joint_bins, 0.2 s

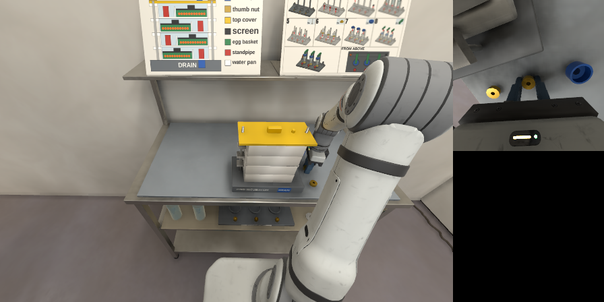R joints 23 20 112 0 48 -101, 493 -184 24, 0 0 -100, 98 -21 -1, 26. Torso joints 386. Base. Head 1 43. Camera 7 152 572, 73 2 -68, 2 -100 0

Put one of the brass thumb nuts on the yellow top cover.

128 122 124 128 138 127 0 128 128 128 128 128 128
